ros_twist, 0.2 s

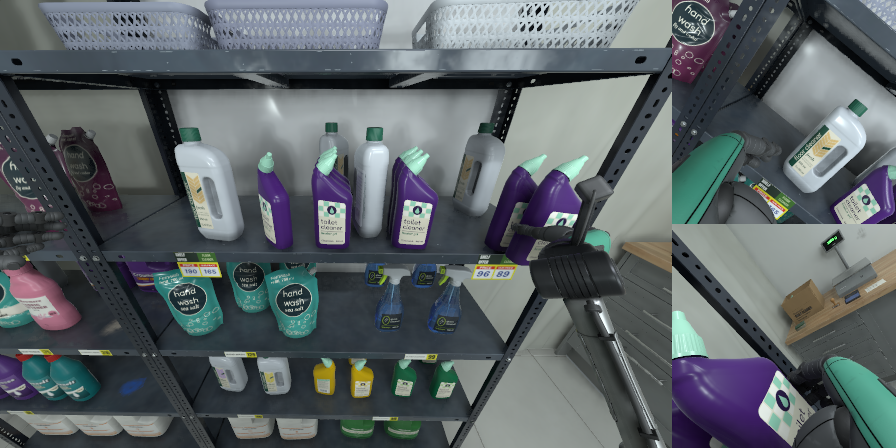R 485 -402 87, 96 -11 -25, -11 -99 0, 78, tips 15 1 124, 20 94 126, 3 94 126, -14 92 122, -27 92 108. L 339 394 149, 55 -79 -27, -82 -57 0, 96, tips 15 17 120, 21 -110 122, 4 -111 122, -12 -112 119, -28 -109 99. Base. Camera 94 1 299, 89 1 -46, 1 -100 0

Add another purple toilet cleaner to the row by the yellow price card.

right_twist: {linear: {x: 0.022, y: 0.013, z: -0.003}, angular: {x: 0.00, y: 0.00, z: -0.19}}
right_gripper: {position: 0.063}
right_thumb: {thumb_x: 0.000, thumb_y: 0.000, thumb_z: 0.000}
right_index: {index_x: 0.000, index_y: 0.000, index_z: 0.000}
right_middle: {middle_x: 0.000, middle_y: 0.000, middle_z: 0.000}
right_ring: {ring_x: 0.000, ring_y: 0.000, ring_z: 0.000}
right_little: {little_x: 0.000, little_y: 0.000, little_z: 0.000}
left_twist: {linear: {x: 0.000, y: 0.000, z: 0.000}, angular: {x: 0.00, y: 0.00, z: 0.00}}
left_gripper: {position: 0.096}
left_thumb: {thumb_x: 0.000, thumb_y: 0.000, thumb_z: 0.000}
left_index: {index_x: 0.000, index_y: 0.000, index_z: 0.000}
left_middle: {middle_x: 0.000, middle_y: 0.000, middle_z: 0.000}
left_ring: {ring_x: 0.000, ring_y: 0.000, ring_z: 0.000}
left_little: {little_x: 0.000, little_y: 0.000, little_z: 0.000}
cmd_vel: {linear: {x: 0.000, y: 0.000}, angular: {z: 0.00}}
